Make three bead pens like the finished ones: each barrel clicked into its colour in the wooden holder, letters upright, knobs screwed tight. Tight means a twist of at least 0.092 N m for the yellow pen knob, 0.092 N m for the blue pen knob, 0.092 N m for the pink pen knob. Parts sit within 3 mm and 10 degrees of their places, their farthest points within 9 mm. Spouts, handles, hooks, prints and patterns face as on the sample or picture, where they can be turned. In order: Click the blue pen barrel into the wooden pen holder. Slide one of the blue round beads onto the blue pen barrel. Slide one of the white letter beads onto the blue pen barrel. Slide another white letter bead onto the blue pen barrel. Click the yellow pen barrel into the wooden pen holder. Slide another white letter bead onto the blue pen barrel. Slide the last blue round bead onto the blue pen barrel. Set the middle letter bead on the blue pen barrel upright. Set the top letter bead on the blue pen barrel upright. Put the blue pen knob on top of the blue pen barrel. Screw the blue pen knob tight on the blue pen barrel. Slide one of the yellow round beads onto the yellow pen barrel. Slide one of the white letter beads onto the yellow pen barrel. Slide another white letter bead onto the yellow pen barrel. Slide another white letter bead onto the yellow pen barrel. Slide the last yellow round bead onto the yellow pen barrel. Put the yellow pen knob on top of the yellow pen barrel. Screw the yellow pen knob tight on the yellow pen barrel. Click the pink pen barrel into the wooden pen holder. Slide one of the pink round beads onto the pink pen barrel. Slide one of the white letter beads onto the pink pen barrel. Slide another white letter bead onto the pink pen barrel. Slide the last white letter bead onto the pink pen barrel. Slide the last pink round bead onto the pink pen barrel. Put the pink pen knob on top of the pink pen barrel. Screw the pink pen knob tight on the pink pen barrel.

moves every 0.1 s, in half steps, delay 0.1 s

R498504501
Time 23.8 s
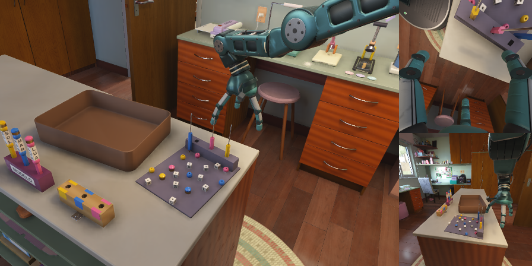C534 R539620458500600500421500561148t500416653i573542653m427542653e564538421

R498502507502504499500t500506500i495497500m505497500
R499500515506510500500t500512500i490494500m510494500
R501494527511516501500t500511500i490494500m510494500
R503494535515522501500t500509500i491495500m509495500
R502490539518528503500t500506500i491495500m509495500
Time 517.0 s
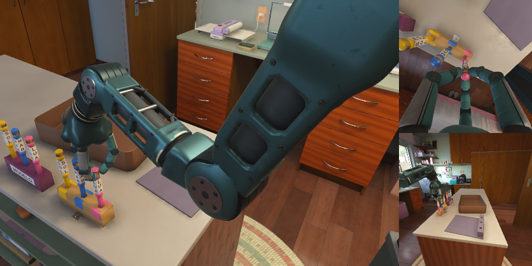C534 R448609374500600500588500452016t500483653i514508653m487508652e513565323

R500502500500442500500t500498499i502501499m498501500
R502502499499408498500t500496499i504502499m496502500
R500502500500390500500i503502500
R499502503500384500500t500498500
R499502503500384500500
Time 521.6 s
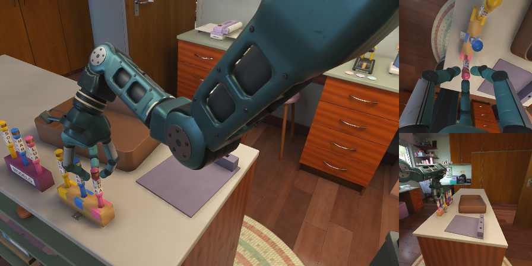C534 R448609373500600500569500573024t500480653i517510652m483510652e505557338

R501504502500440500500t500505500i496497500
R498504501500444500500t500505500i496497500m504498500
R498504501500468500500t500501500i495497500m504497500
R499504498500494500500t500502499i498499499m501499499
R502504499500518500500t500506497i493496496m507496496
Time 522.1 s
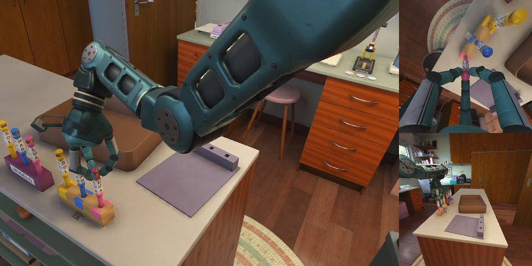C534 R448609374500600500539500592015t500485653i514508653m486508653e500553342

R502504499500556500500t500511495i488493493m512493493
R500504500500592500500t500513493i485491490m515491491
R500502500500610500500i485492491m514492492
R500502500500612500500
R499502498500612500500t500512494
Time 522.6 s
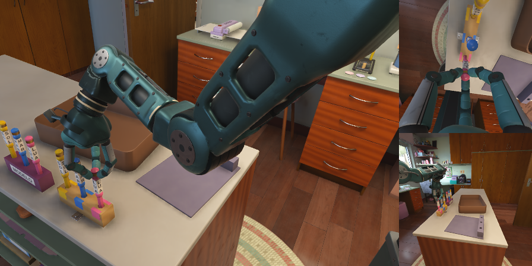C534 R448610374500600500583500556012t500485652i512507652m488507652e507559335

R499502498500612500500i487492492
R499502498501612502500
R499502498503606501500
R497500499503568501500
R498500501t500509496i491494495m509494495
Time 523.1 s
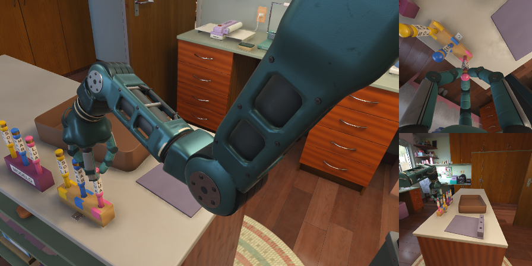C534 R448610374500600500589500454012t500485652i512507652m488507652e513565323

R501502502500504500500i490494495m510494495
Rt500510495i488493493m511493493
Rt500512494i486491492m513491492
Rm513491492
Rm513492492
Ri487491492m513492492
hold
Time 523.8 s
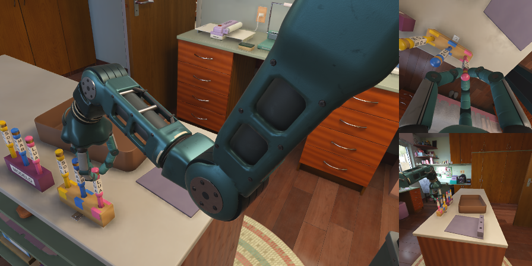C534 R448610374500600500587500451012t500485652i512507652m488507652e513565323

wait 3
Rt500509496i490493495m510493495
Rt500503498i496498498m503498498
Rt500499500i501500500m499500500
Rt500499500
Rt500498500i501501500m499501500
Rt500498500i502501500m498501500
Rt500496500i504502500m496502500
hold
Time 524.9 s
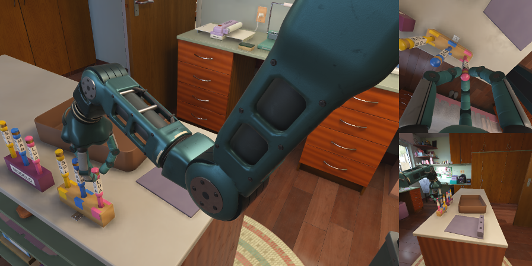C534 R448610374500600500587500450020t500481653i515509652m485509652e513565323

hold
hold
Ri501501500
hold
Rm499500500
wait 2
R500500500
R500498500
R500498500500492500500
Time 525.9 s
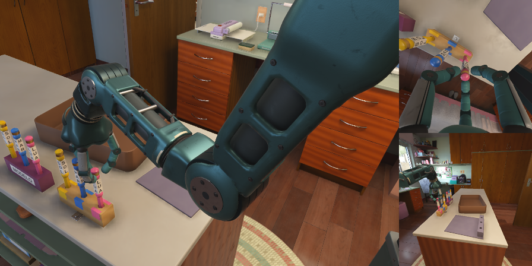C534 R448609374500600500587500450026t500479653i518511652m482511652e513565323

R500500500500478500500
R500504500500442500500
R500504500499408498500
R501502502500390500500
R499500503500392500500
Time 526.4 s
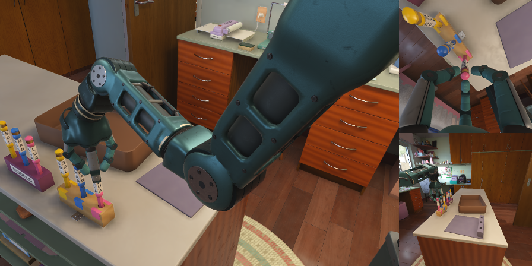C534 R448609373501600500600499497026t500479653i518511652m482511652e513564326

R499502503499430503500
hold
R500502500500496500500
hold
R500502500500494500500t500503500i498499500m502499500
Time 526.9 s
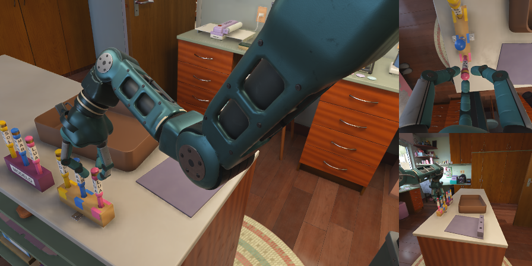C534 R448609374500600500592500538026t500479653i518511652m482511652e509561332

R500504500499458498500t500505500i496497500m504498500
R500504500499424498500t500505500
R498504501500432500500t500505500i495497500m504498500
R498504501500464500500t500501500i495497500m504498500
R500504500500498500500i495497500
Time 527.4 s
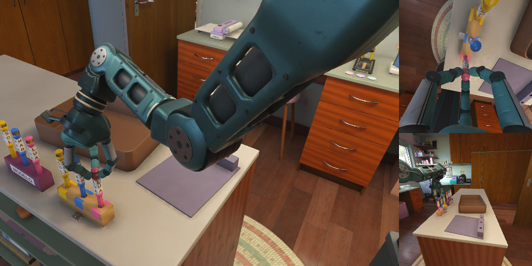C534 R448610374500600500568500574015t500484653i514508653m486508653e505557338

R502504499500526500500t500504498i497498498m503499498
R502504499500564500500t500509496i492495494m508495495
R502504499500598500500t500513494i486492491m513492492
R500502500500614500500t500513494i485491491m514492492
R500502500500616500500
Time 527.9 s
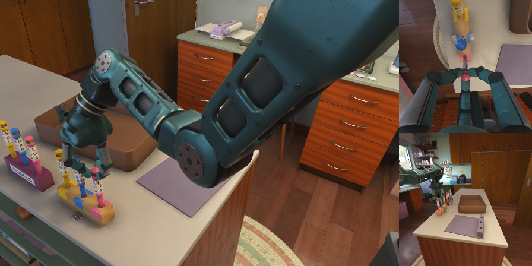C534 R448610374501600500595499530012t500486652i512507652m487507652e509560333

R499502498501616502500
R499500498503608501500i486492492
R499500498503570501500
hold
R498500501501506502500
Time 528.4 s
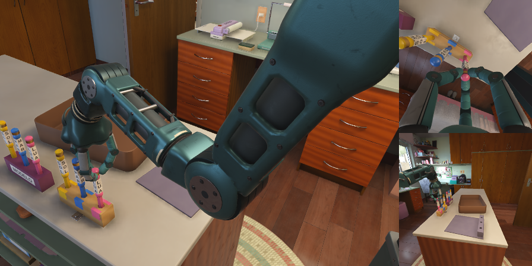C534 R448610374500600500587500451012t500486652i512507652m488507652e513565323

hold
hold
hold
hold
hold
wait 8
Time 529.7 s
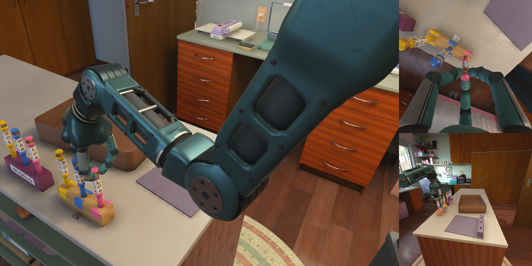C534 R448610374500600500587500450012t500486652i512507652m488507652e513565323

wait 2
Rt500506497i493495496m506496496
Rt500499500i499500500m501500500
Ri501500500m499500500
Rt500499500i501501500m499501500
Rt500499500i502501500m498501500
Rt500498499i502501499m498501499
Rt500495500i504502500m496502500
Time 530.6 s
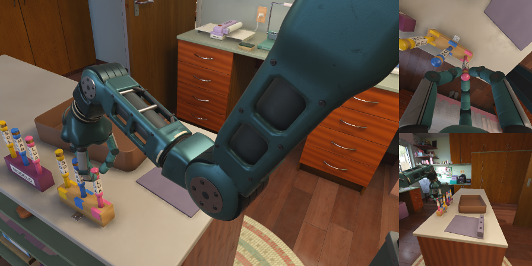C534 R448609374500600500587500450018t500483653i515509652m485509652e513565323

Rt500496500
hold
hold
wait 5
R500504500
hold
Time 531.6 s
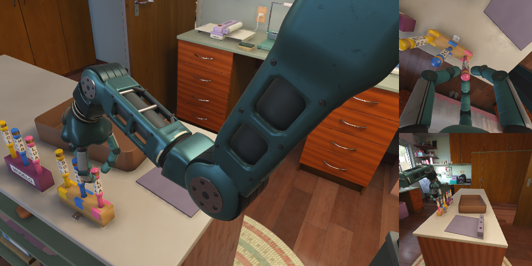C534 R448610374500600500587500450026t500479653i518510653m482511652e513565323

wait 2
R500500500t500501500
R500498500500498500500
R500498500500492500500
R500500500500478500500
R501502502499444498500
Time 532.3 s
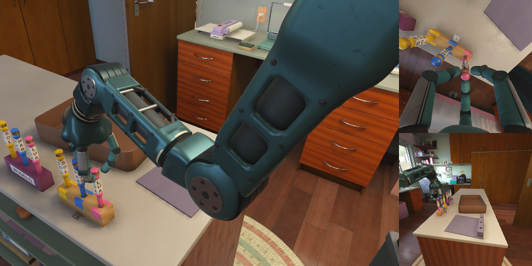C534 R448609374500600500588500452025t500480653i518510653m482511652e513565323

R501504502499416498500
R499502503501434502500m501500500
R498502501501472502500
hold
hold
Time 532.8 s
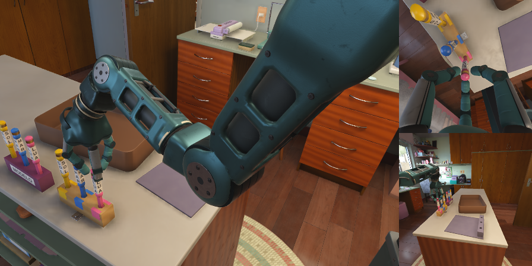C534 R448609374500600500600500497025t500480653i518510653m482510652e512563327

R502502499499458498500t500503500i497498500m502499501
R502502499499420498500t500505500i495497500m503498501
R499504503500430500500t500505500m504498500
R499506503501464502500t500505500i495497500m505497500
R500504500498498501500t500500499i495497500m505497500
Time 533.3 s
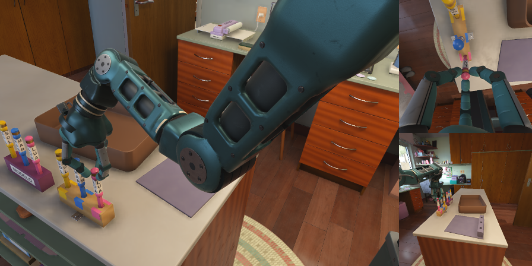C534 R448610374500600500592500538016t500484653i514508653m485508653e509561332

R502502499500526500500t500502499i499499499m501499499
R502504499500564500500t500506497i493496496m506496496
R500504500500596500500t500512495i488493493m511494493
R498502501500612500500t500512494i487492492m512493493
R498502501501608502500t500513494i486491491m513492492
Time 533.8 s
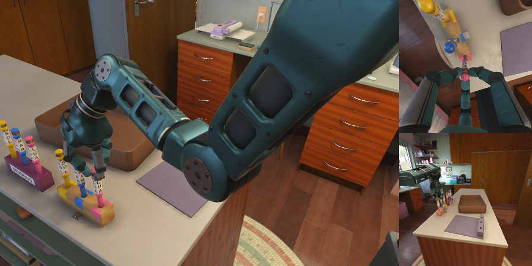C534 R448610374501600500599499489013t500485652i513507653m488507652e513564326

R500502500501570502500i485491491m514492492
hold
Ri486492492m515491491
hold
hold
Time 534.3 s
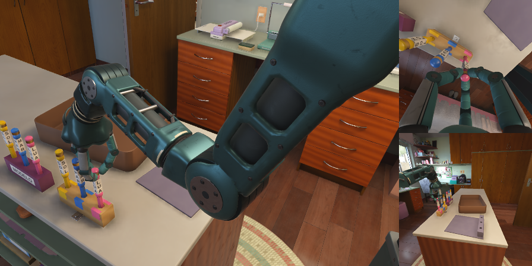C534 R448610374500600500587500451012t500486652i512507652m487507652e513565323

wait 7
Rt500509496i490494494m511493494
Rt500503499i496498498m504497498
Rt500499500i501500500m499500500
Rt500499500i501501500
Rt500498500i501501500m499501500
Rt500498500i502501500m498501500
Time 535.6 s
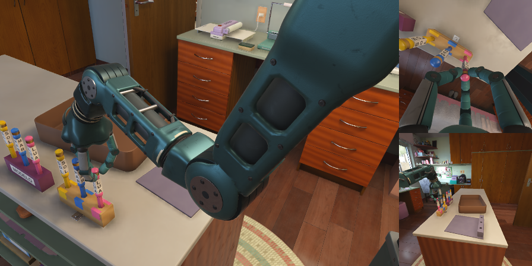C534 R448610374500600500587500451016t500484653i513508652m486508653e513565323

Rt500496500i504503500m496502500
hold
Rt500497500
Ri502501500
hold
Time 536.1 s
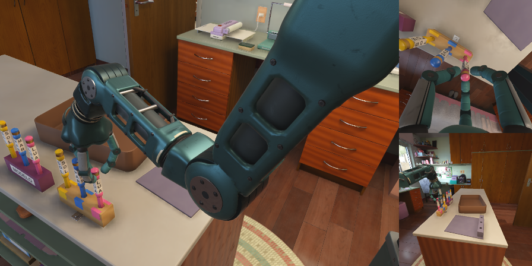C534 R448610374500600500587500450026t500479653i518510652m482511653e513565323

hold
R500502500500492500500t500498500i502501500m498501500
R500502500500484500500t500497500i502501500
R500502500500474500500i502501500m498501500
R500504500500468500500
R500504500500464500500
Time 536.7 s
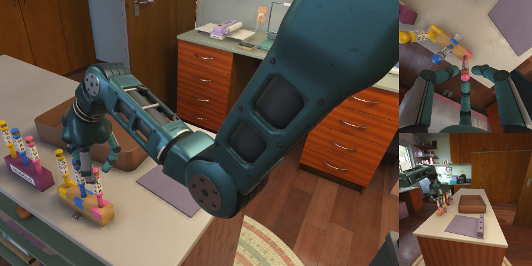C534 R448610374500600500594500466031t500476653i520512652m480512653e513564324

R500504500500462500500
R498504501500462500500
R498504501500462500500
R500504500500464500500
R502504499500464500500
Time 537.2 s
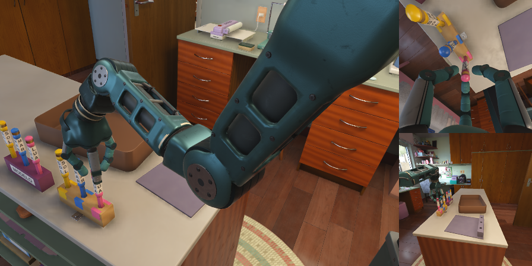C534 R448610374500600500600500497031t500476653i520512652m480512653e512563327

R500504500500464500500
R500506500500466500500
R500526500500476500500
R500546500
R500562500500496500500
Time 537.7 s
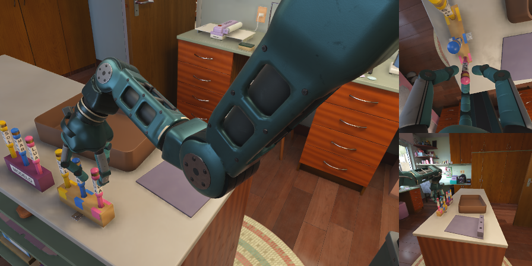C534 R448615374500600501597500524031t500476653i520512652m480512653e511562330

R500566500
R500560500500500500500
R500550500
R500536500
R500522500
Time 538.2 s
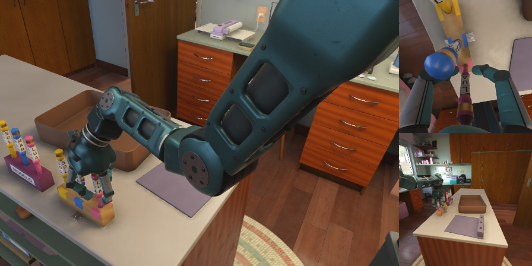C534 R448628374500600500597500525031t500476653i520512652m480512653e510562330

R500510500
hold
hold
Rt500506500i496498500m505497500
hold
Rt500506500i496498500m505497500
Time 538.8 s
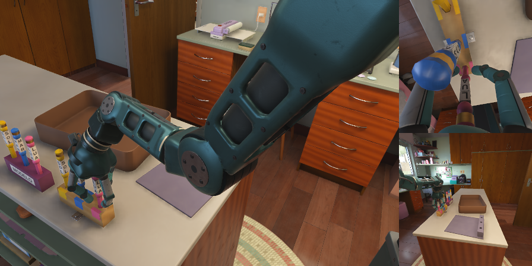C534 R448630374500600500597500524024t500480653i518510652m483510653e510562330

Rt500506500i496498500m505497500
Rt500506500i496498500m505497500
Rt500506500i496498500m505497500
Ri496497500m505497500
Rt500500499i496497500m505497499
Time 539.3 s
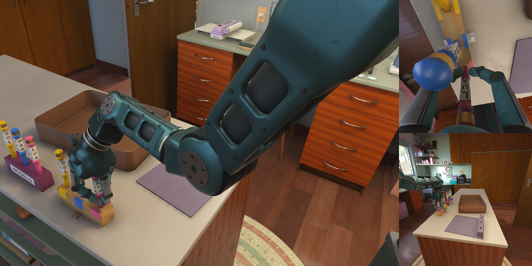C534 R448630374500600500597500524011t500487653i513508653m489507653e510562330

Ri495497500m501499499
Rt500507497i494497497m507496496
Rt500517493i484491490m517490489
Rt500520490i480488486m522487485
R500506500
R500512500i481489486
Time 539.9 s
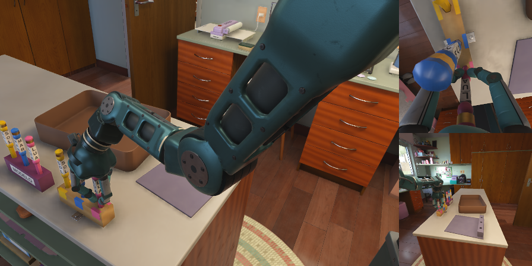C534 R448630374500600500597500525006t500489653i510506652m491505653e510562330

R500514500500496500500t500519489i480488485m522487484
R500514500499488498500t500521488i477487483m525485482
R501514502499480498500t500523486i475485480m527484479
R501514502499474498500t500524486i474485480m528483478
R500512500499476498500m528483478
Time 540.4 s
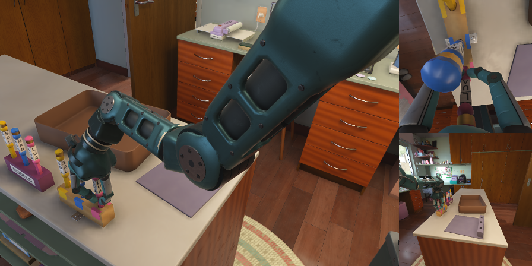C534 R448630374500600500593500537006t500489652i510506651m491505652e509560333

R500512500499480498500m528483478
R502512499500488500500
hold
hold
R500508500
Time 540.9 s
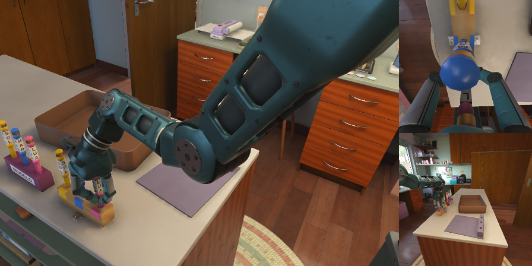C534 R448630374499600501589500545006t500489652i510506651m491505652e508560334

R500504500
R500502500499498498500
hold
hold
Rt500518490i480488486m522487485
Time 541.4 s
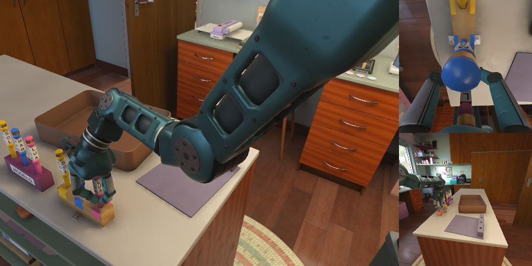C534 R448630374500600500589500545006t500489652i510506652m491505652e508559334

Rt500506497i493496496m508495496
Rt500499500i501500500m499500500
Rt500499500
Rt500499500i501501500m499501500
Rt500498499i501501499m498501499
Rt500494499i505503499m495503499
Rt500488499i509505500m490506499
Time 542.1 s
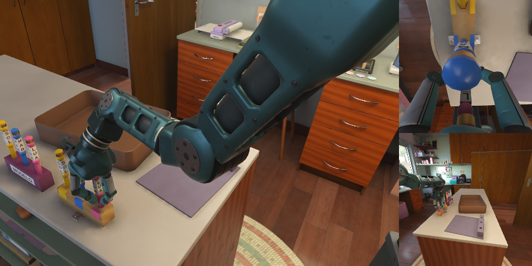C534 R448630374500600500589500546014t500484652i513508651m487507652e508559334

Rt500491500m492505500
Rt500496500i504502501m495503501
R500500500i501501501
R500484500
R500464500
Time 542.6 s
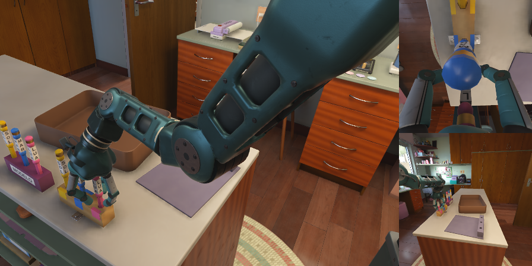C534 R448629373500600500589500546031t500476652i521512653m479512653e508560334

R500442500
R500430500
R500424500
R500426500
R500436500
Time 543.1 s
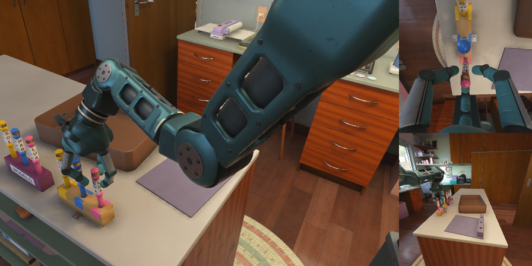C534 R448612374500600501589500546031t500476652i521512653m479512653e509560333

R500450500
R498472501
hold
hold
hold
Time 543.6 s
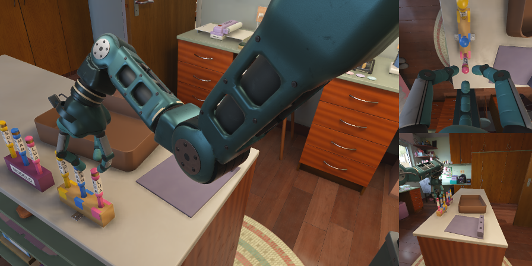C534 R448603374500600500589499546031t500476652i521512653m479512653e508560334

Rt500491501i506504500m494504500
hold
Rt500493500
hold
hold
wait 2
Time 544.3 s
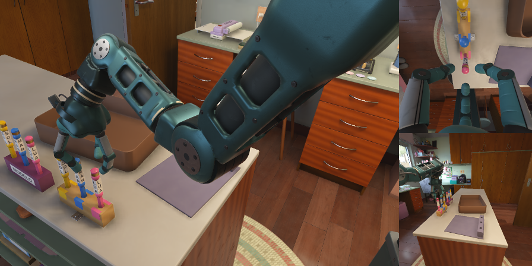C534 R448603374500600500589499546046t500467652i527515653m473515653e508559334

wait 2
R504490480
R508478455
R512466429
R516458413498500501500
R517452404
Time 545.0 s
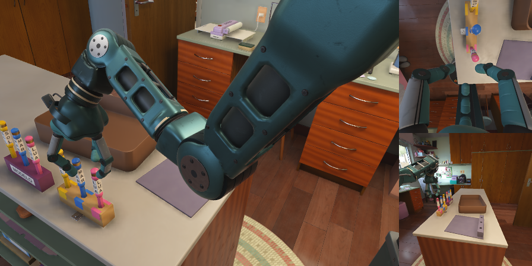C534 R450598363500600501589500546046t500467652i527515653m473515653e510562329

R517454404
R513460418
R511470437
R506482462
R502492480
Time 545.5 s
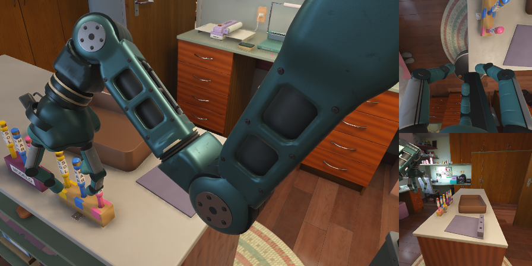C534 R454586341500600500589500546046t500467652i527515653m473515653e515566318

hold
R501502497
R500502500
hold
hold
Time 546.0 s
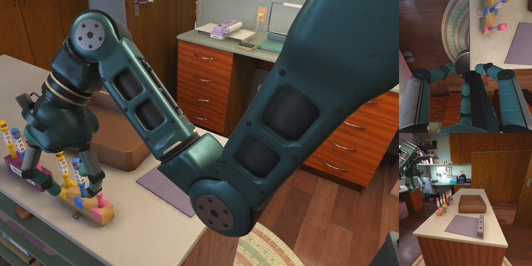C534 R454586340500600500589500546046t500467652i527515653m473515653e515566318

hold
hold
hold
hold
hold
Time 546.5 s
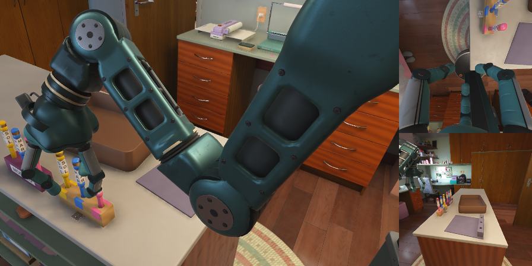C534 R454586340500600500589500546046t500467652i527515653m473515653e515566318

done
